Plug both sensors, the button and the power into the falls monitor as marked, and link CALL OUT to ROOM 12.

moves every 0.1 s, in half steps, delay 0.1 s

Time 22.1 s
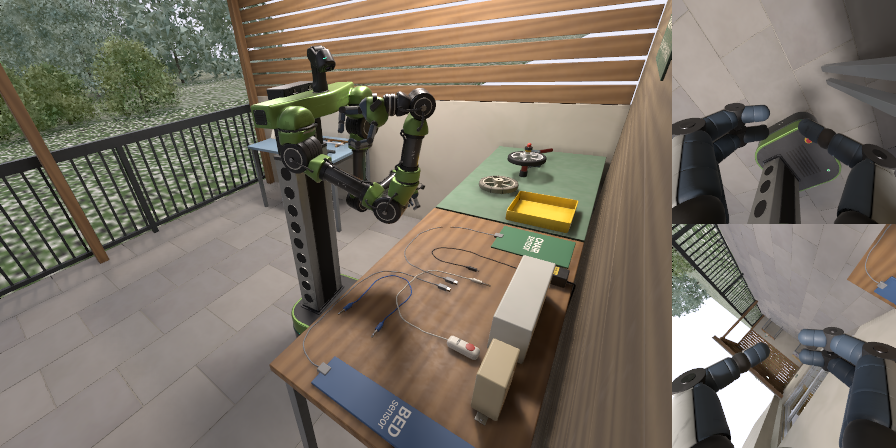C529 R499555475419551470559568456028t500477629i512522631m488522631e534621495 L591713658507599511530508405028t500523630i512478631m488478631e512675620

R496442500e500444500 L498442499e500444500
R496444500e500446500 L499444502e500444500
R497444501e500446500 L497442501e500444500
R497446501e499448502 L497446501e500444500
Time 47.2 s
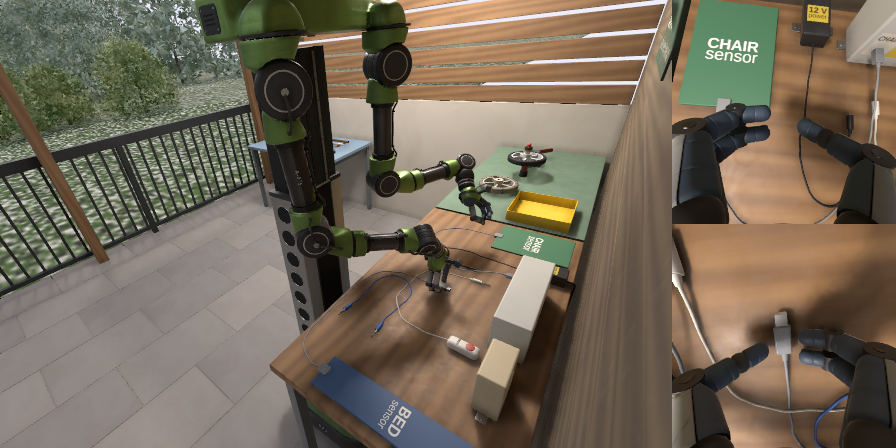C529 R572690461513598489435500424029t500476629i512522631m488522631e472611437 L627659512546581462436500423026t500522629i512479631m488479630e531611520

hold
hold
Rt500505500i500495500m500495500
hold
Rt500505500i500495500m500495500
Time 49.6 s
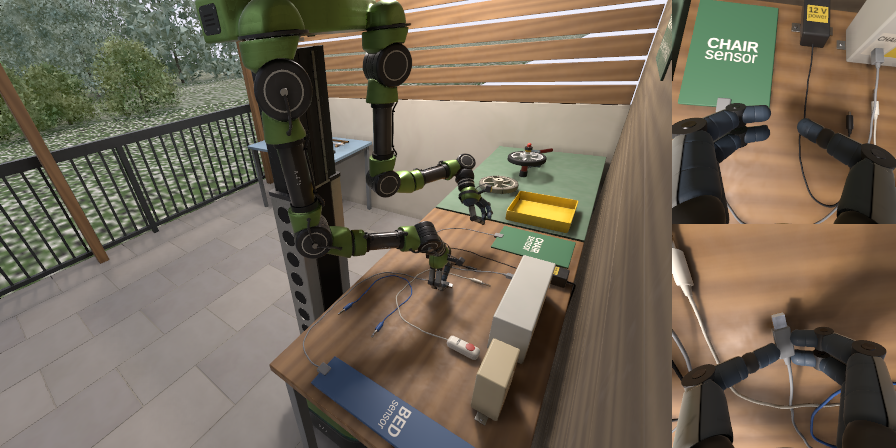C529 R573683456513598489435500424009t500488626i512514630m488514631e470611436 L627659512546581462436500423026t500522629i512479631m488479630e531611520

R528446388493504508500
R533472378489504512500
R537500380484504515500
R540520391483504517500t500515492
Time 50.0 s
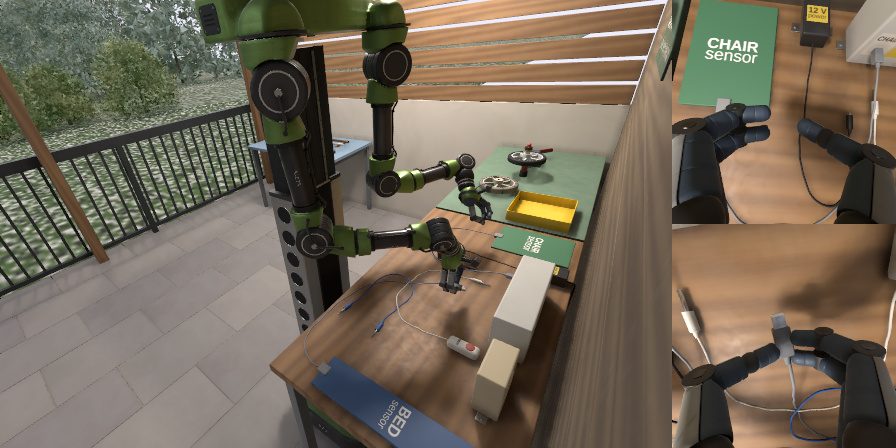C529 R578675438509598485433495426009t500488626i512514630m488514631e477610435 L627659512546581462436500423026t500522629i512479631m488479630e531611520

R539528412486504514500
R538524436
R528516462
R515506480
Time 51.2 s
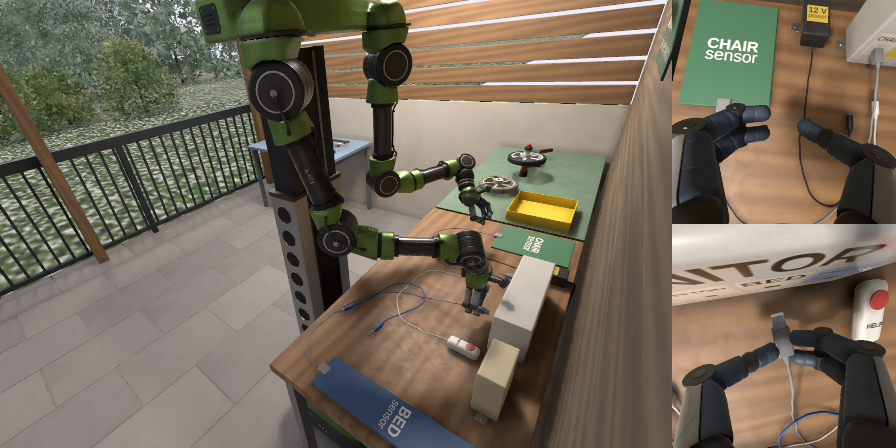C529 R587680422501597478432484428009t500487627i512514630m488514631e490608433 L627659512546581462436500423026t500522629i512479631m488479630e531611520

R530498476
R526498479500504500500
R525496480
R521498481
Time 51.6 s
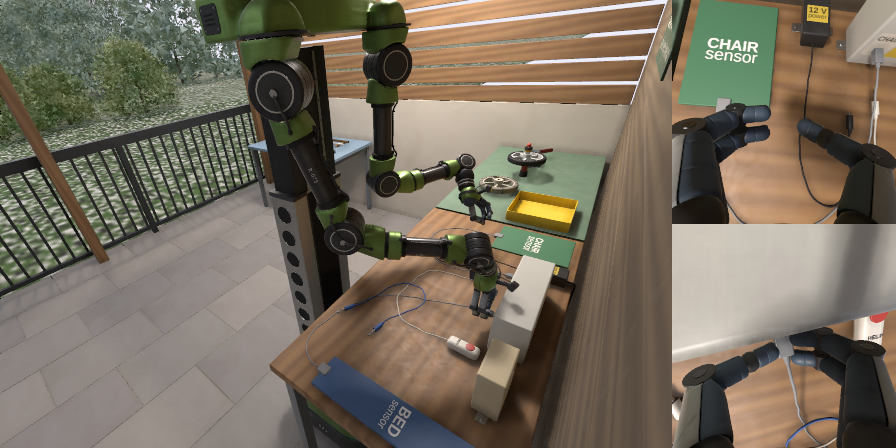C529 R592680418500597477429484431009t500487628i512514630m488514631e495606431 L627659512546581462436500423026t500522629i512479631m488479630e531611520

R522496480
R519496482m500481486
hold
Rt500518486i500484490m500483490
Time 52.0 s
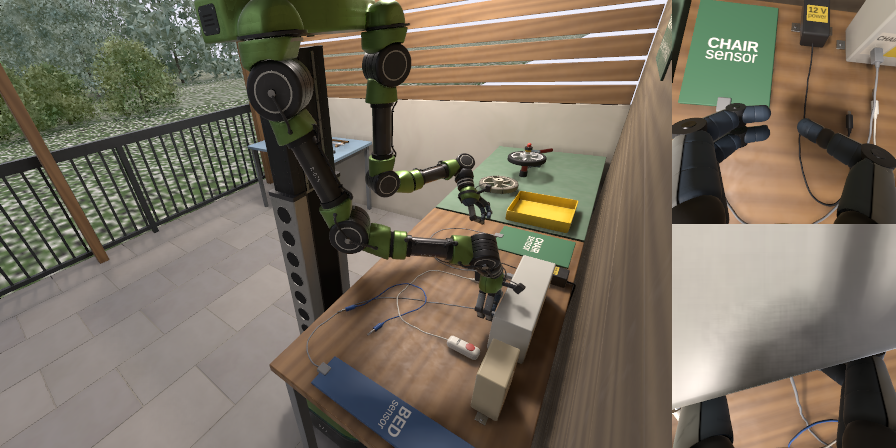C529 R593680416500597478429484431009t500487628i512514630m488514631e498605430 L627659513546580462436500423026t500522629i512479631m488479630e531611520

hold
hold
R503498497
R497498503
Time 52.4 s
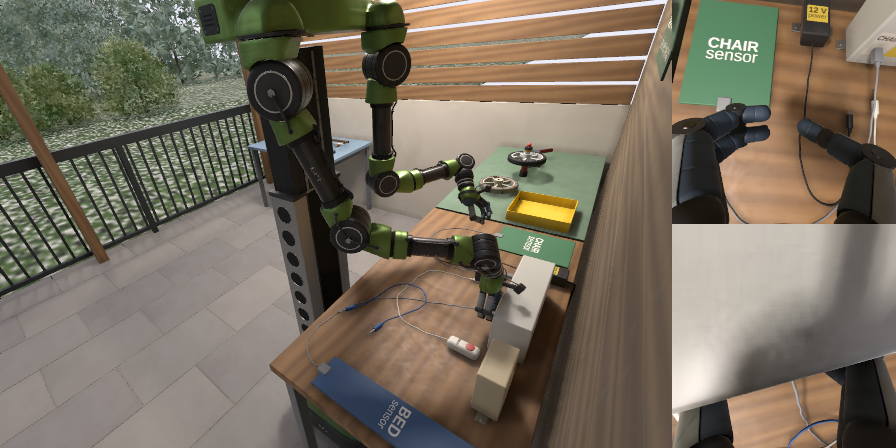C529 R594680416500597477429484431009t500488626i512514630m488514631e498605431 L627659513546580462436500423026t500522629i512479631m488479630e531611520

R495498504
hold
hold
hold
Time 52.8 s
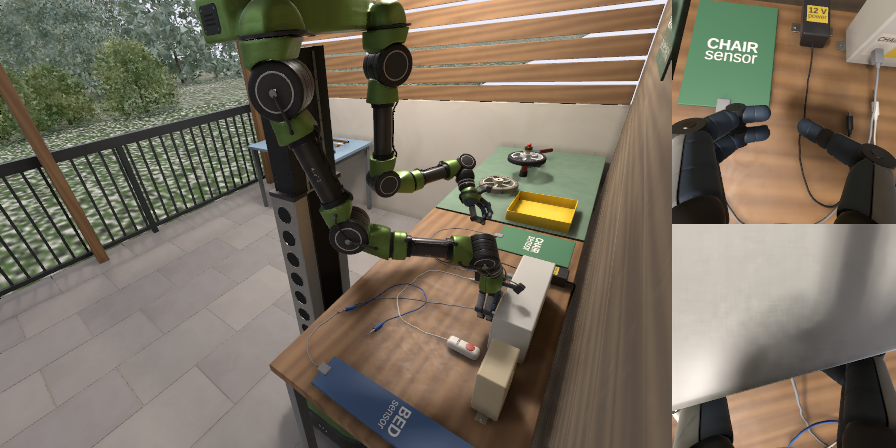C529 R594680417500597477429484432009t500488626i512514630m488514631e497606431 L627659512546581462436500423026t500522629i512479631m488479630e531611520

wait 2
Rt500513491i500487493m500487492
R497498500t500505497i500495498m500495498
Rt500499500i500501500m500501500
Rt500498500i500502500m500502500
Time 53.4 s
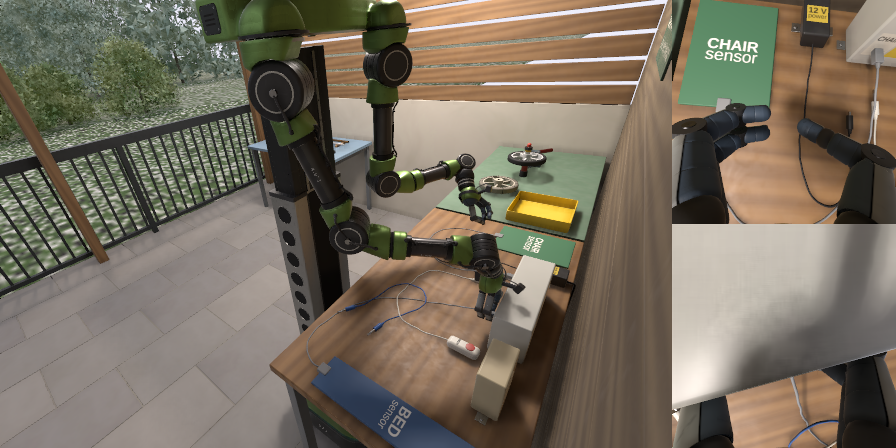C529 R593680417500597477429484431011t500487627i512515631m488515631e497606431 L627659512546581462436500423026t500522629i512479631m488479630e531611520

R499498498t500497500i500503500m500504500
R497494500t500496500i500503500m500504500
R494480505t500493501i500505499m500506499
R488462517499500496500t500494502i500503500m500504500
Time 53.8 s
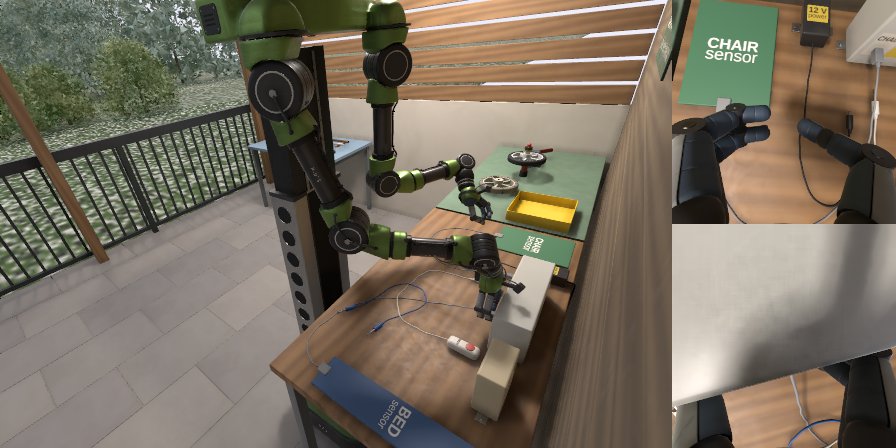C529 R593679417501597477429484431019t500482627i512519631m488519631e497606431 L627659512546581462436500423026t500522629i512479631m488479630e531611520

R489454540493498485500m500502500
R490454562489494473500
R500466580484492464500t500499501
R506476590483490460500
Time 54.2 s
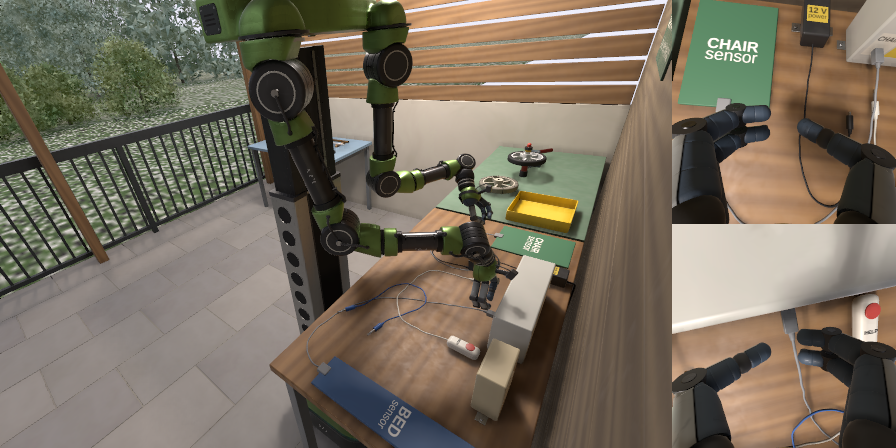C529 R593672425512595472429489431025t500478629i512521631m488521631e487609434 L627659512546581462436500423026t500522629i512479631m488479630e531611520

R513492605487488462500
R518506619495488471500
R522524621510488490500
R523540615522490511500
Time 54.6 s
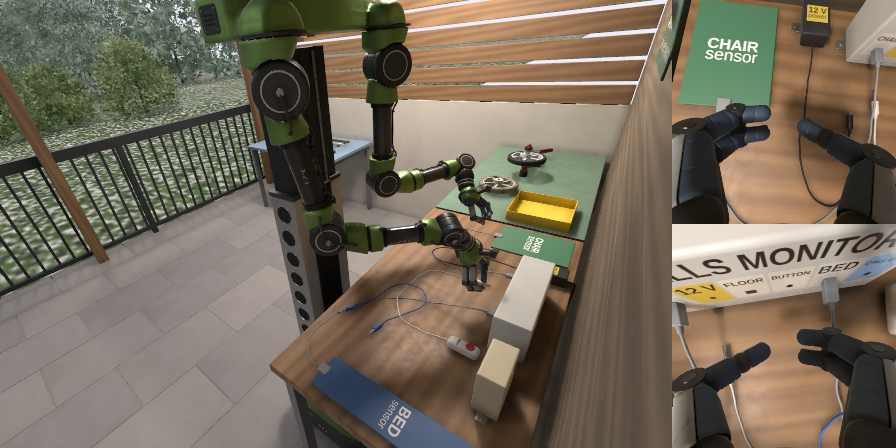C529 R596672443530590470432498426026t500478629i512521631m488521631e482610437 L627659512546581462436500423026t500522629i512479631m488479630e531611520

R523554599527492524500
R520562582528494529500
R512560560523496525500
R506550539517496517500
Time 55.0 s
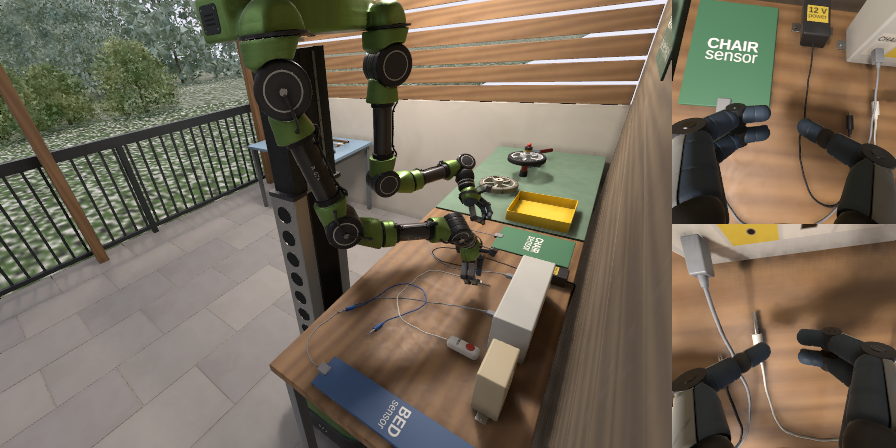C529 R599682458518597484435499424026t500478629i512521631m488521631e495606440 L627659512546581462436500423026t500522629i512479631m488479630e531611520

R501532520510498510500
R499516508
hold
hold
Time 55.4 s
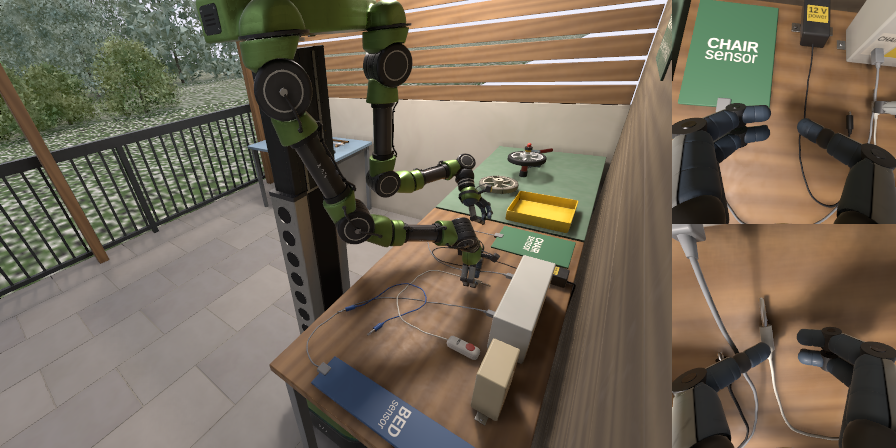C529 R600687461513598488436500423026t500478629i512521631m488521631e500605441 L627659512546581462436500423026t500522629i512479631m488479630e531611520

hold
R504502505
R509506511
R513510516
R513512516
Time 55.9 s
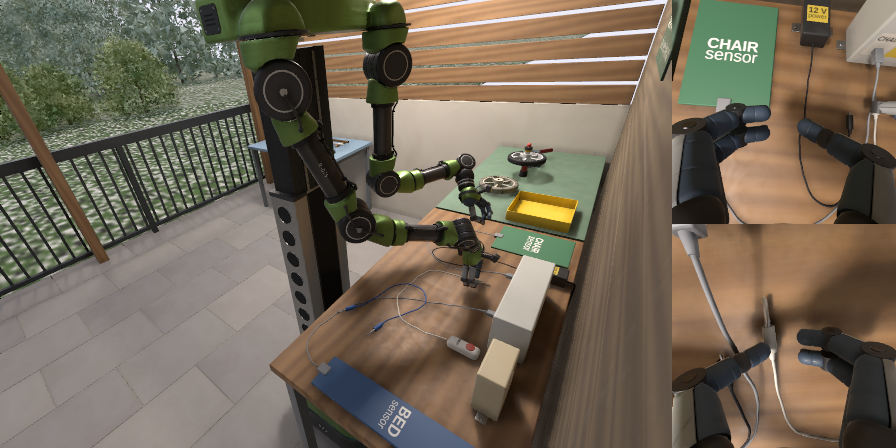C529 R601688462513598488436500423026t500478629i512521631m488521631e502604441 L627659512546581462436500423026t500522629i512479631m488479630e531611520

R511516514
R507516512
R503510507502500499500
hold
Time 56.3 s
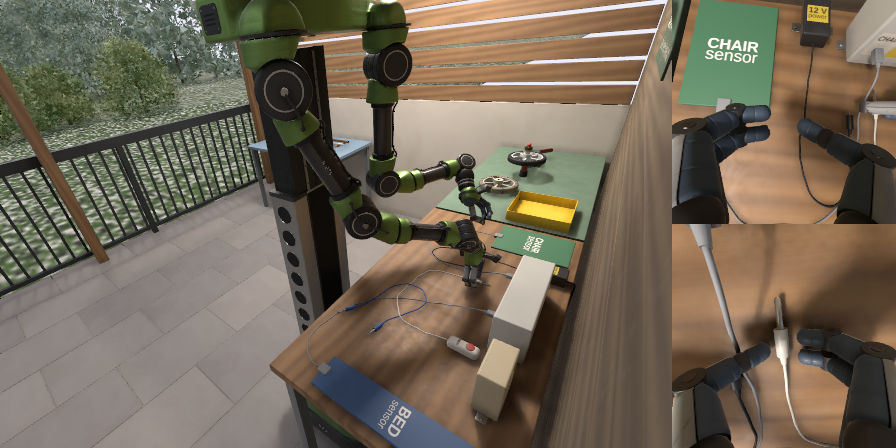C529 R603690464513598488436500423026t500478629i512521631m488521631e505602443 L627659512546581462436500423026t500522629i512479631m488479630e531611520

R498500501
hold
hold
Rt500504500i500495500m500496500
Rt500505500m500495500
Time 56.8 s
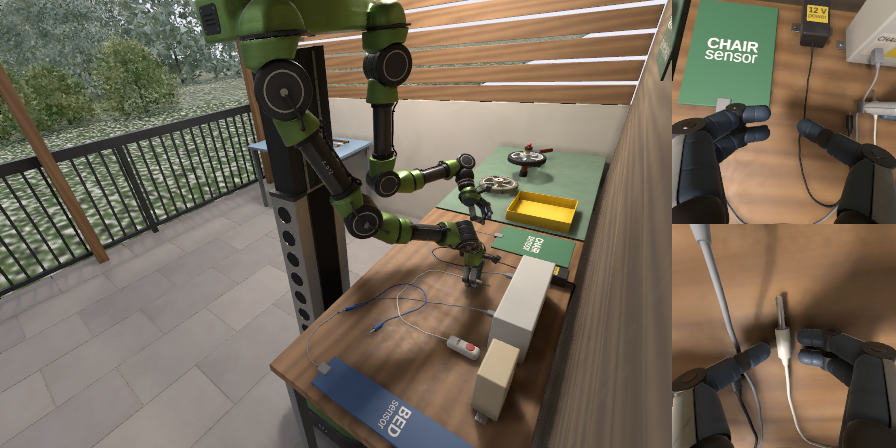C529 R603690464514598489436500423025t500478629i512520631m488521631e505602443 L627659512546581462436500423026t500522629i512479631m488479630e531611520

Ri500495500m500495500
Rt500505500i500495500m500495500
Rt500505500i500495500m500495500
Rt500505500i500495500m500495500
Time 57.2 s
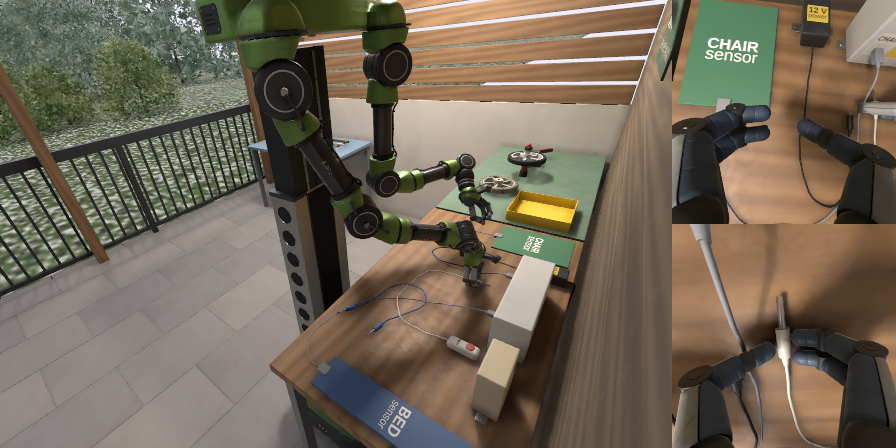C529 R603691464514598489436500423012t500485629i512514631m488515631e505602443 L627659512546581462436500423026t500522629i512479631m488479630e531611520

Rt500505500i500494499m500495500
Rt500503498i500497498m500497498
Rt500512492i500490494m500490495
Rt500520485i500484490m500484490
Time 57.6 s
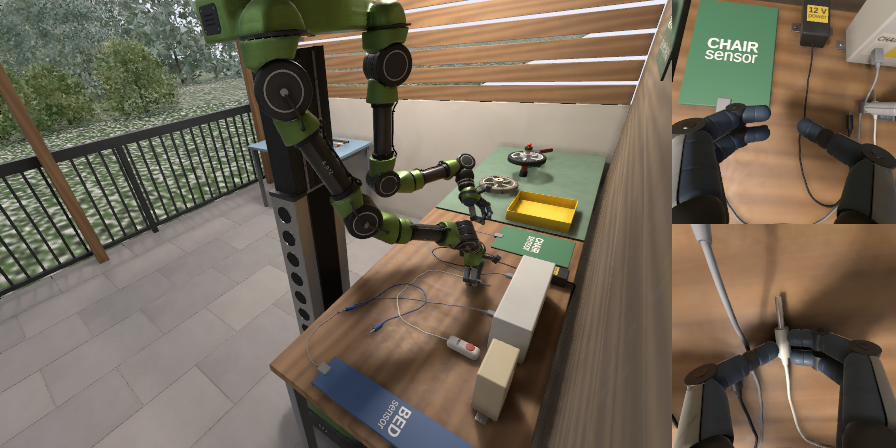C529 R603691464514598489436500423007t500487629i512511631m488512630e505602443 L627659512546581462436500423026t500522629i512479631m488479630e531611520

Rt500521483i500482489m500483489
Rt500519485m500483490
Rt500516489i500484490m500484491
Rt500513493i500487492m500486493
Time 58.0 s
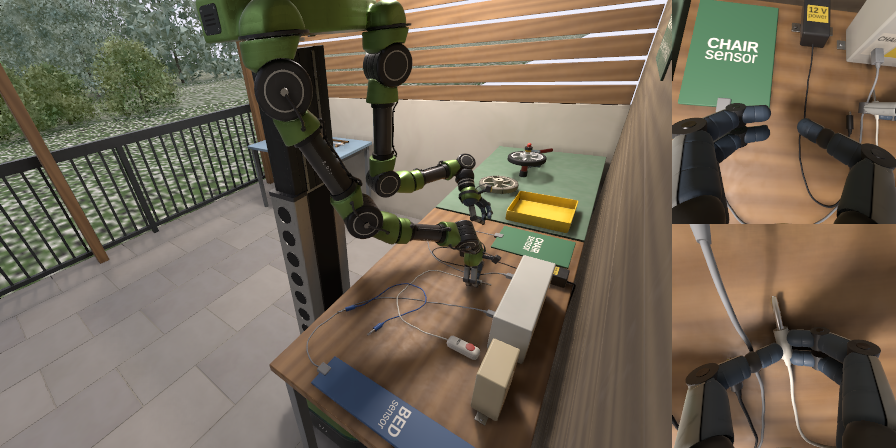C529 R603691464514598489436500423004t500490626i512511631m488512631e505602443 L627659512546581462436500423026t500522629i512479631m488479630e531611520

Rt500512493m500487493
hold
R496498498
R487496487
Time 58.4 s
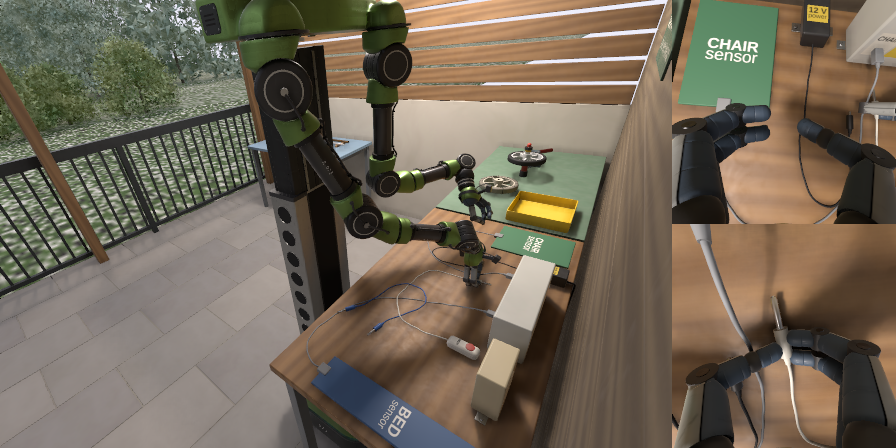C529 R603690464514598489436500423004t500490627i512511631m488512631e505602443 L627659512546581462436500423026t500522629i512479631m488479630e531611520

R477490475
R475468472
R473444473
R472418469500504500500
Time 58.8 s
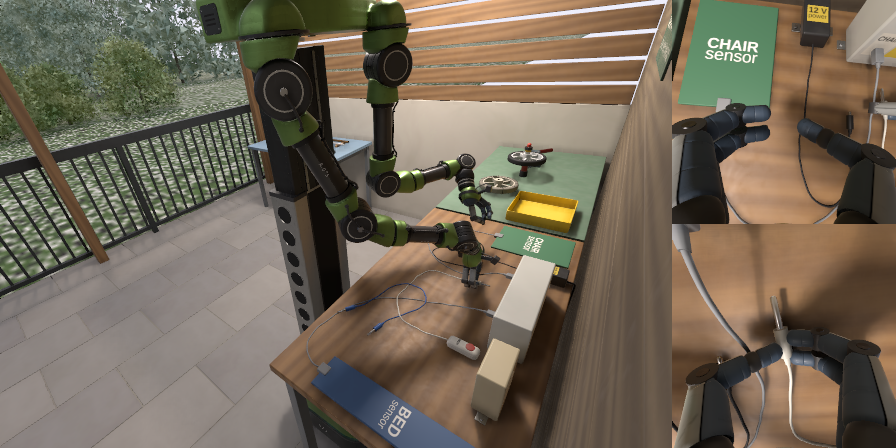C529 R600687460514598489436501423004t500490627i512511631m488512631e499605441 L627659512546581462436500423026t500522629i512479631m488479630e531611520

R465410456498506501500
R456424430492510506500t500514490i500486491m500485491
R451454404486512514500t500516489i500484490m500484490
R462494389479512519500t500518487i500483489m500482489
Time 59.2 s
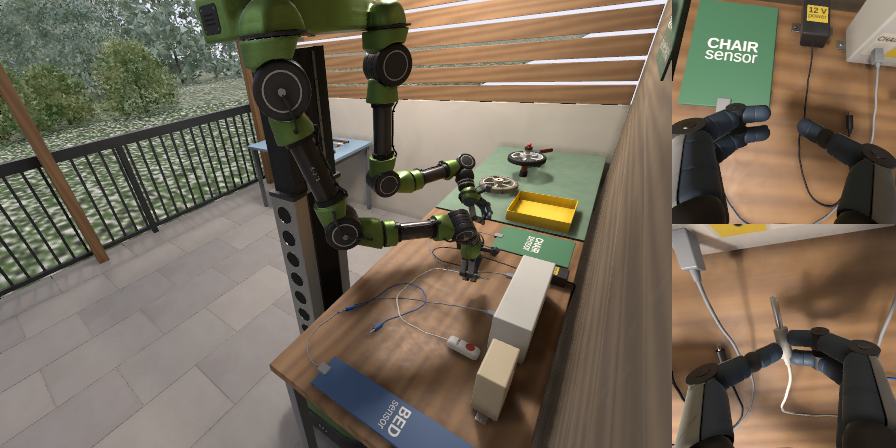C529 R594674451511598486433497426004t500490626i512511631m488512631e490608438 L627659512546581462436500423026t500522629i512479631m488479630e531611520

R478526389479508522500
R503538411483504517500t500517488
R517532438489502512500t500515490i500484490m500484491
R516518466t500517488i500483489m500482489
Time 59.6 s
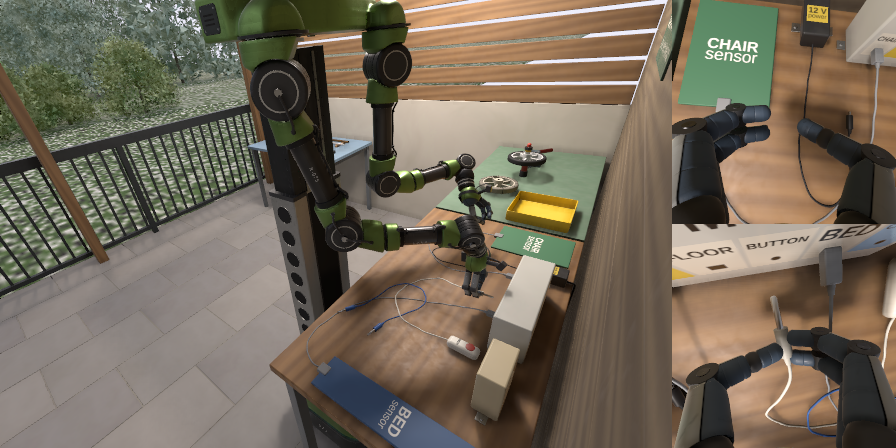C529 R592679435500597476431483430004t500490626i512511631m488512631e495607436 L627659512546581462436500423026t500522629i512479631m488479630e531611520

R509508485t500516489m500483490
Rt500513492i500486492m500486492
Rt500512493i500487492m500487492
hold
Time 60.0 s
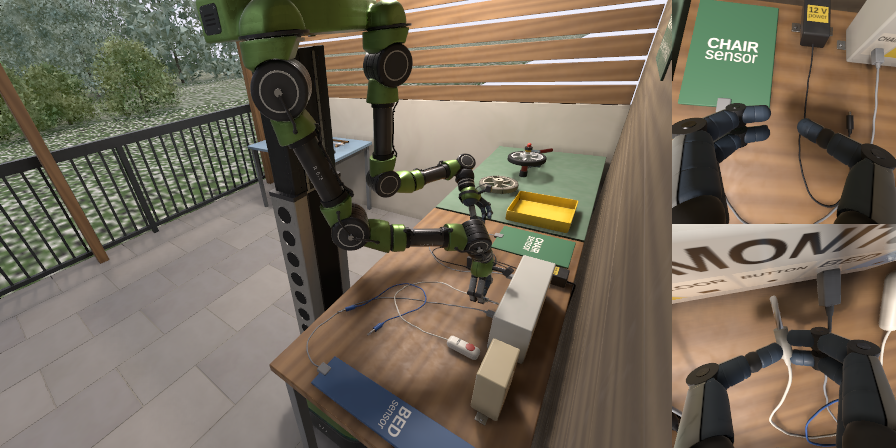C529 R594680433499597475431481430004t500490627i512511631m488512631e497606435 L627659512546581462436500423026t500522629i512479631m488479630e531611520

hold
R505498493500504500500
R511498488500508500500
R517496483
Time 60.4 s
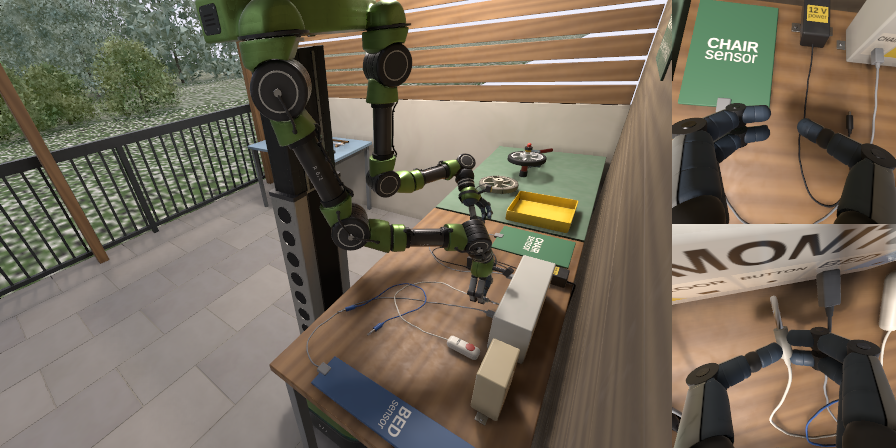C529 R594680432499597475430481431004t500490627i512511631m488512631e498606435 L627659512546581462436500423026t500522629i512479631m488479630e531611520

R519498482
R517498483
R516498482
R517498483
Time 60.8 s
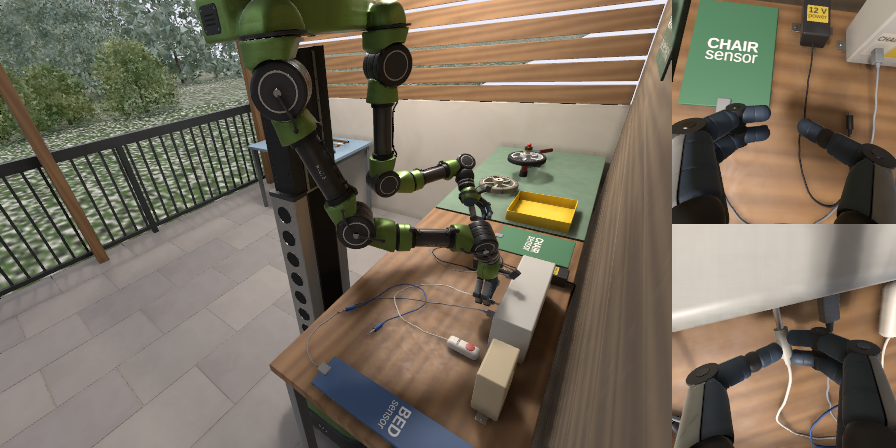C529 R598680429498597475429481432004t500490627i512511631m488512631e502604434 L627659512546581462436500423026t500522629i512479631m488479630e531611520

R519498482
R521496481t500514491i500486491m500485492
R521496481t500516489i500484490m500484490
R522496480t500517487i500483488m500482489
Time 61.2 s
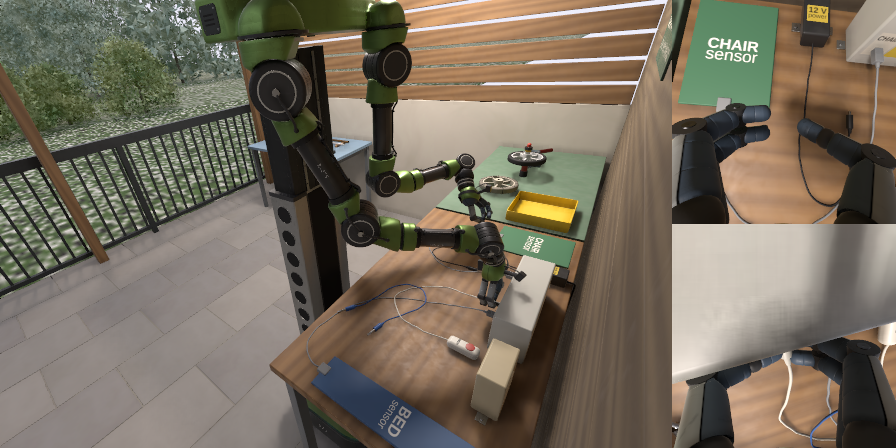C529 R600680427497597475429481432004t500490626i512511631m488513631e505603434 L627659513546581462436500423026t500522629i512479631m488479630e531611520

R525494477
Ri500483489
R517496483
hold
